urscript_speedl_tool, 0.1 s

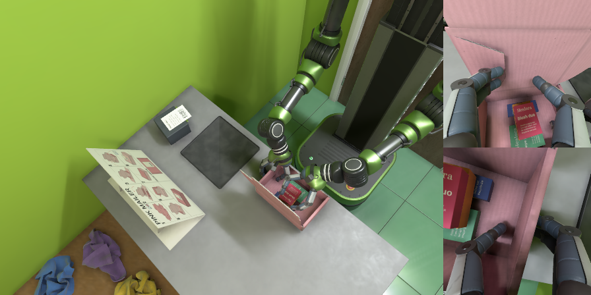R 54 1281 478, -28 91 -32, -90 -14 41, 38, tips 0 -27 145, 12 28 147, -12 28 146. L 102 1145 339, -74 47 -49, -55 0 83, 50, tips 0 35 145, 12 -30 146, -12 -34 147. Base. Camera 1304, -10 90 43, 99 12 0

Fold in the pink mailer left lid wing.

speedl(in_tool([0.000, 0.000, 0.000, 0.00, 0.00, 0.00]), a=5) # right
rq_move(143) # right
set_thumb([0.000, -0.015, 0.001]) # right
set_index([0.000, 0.000, 0.000]) # right
set_middle([0.000, 0.000, 0.000]) # right
speedl(in_tool([0.000, 0.000, 0.000, 0.00, 0.00, 0.00]), a=5) # left
rq_move(152) # left
set_thumb([0.000, 0.000, 0.000]) # left
set_index([0.000, -0.033, -0.002]) # left
set_middle([0.000, 0.000, 0.000]) # left
set_base([0.000, 0.000, 0.00])
